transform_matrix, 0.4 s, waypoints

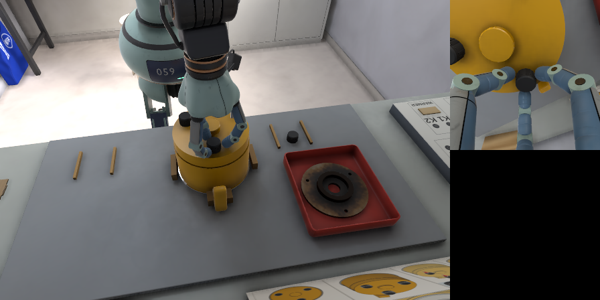R 524 80 144, 1 0 -100, 92 40 1, 30, tips 0 -23 146, 20 12 146, -20 11 146. Base. Camera 881 52 518, -66 9 -74, 16 99 -2
matrix: -0.402 0.916 0.010 0.524 0.916 0.402 0.003 0.080 -0.001 0.011 -1.000 0.144; gripper: 0.030; thumb: 0.000 -0.023 0.146; index: 0.020 0.012 0.146; middle: -0.020 0.011 0.146
base: 0.000 0.000 0.000

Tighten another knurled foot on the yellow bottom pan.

matrix: -0.964 0.265 0.007 0.524 0.265 0.964 -0.002 0.080 -0.007 0.000 -1.000 0.144; middle: -0.019 0.011 0.146
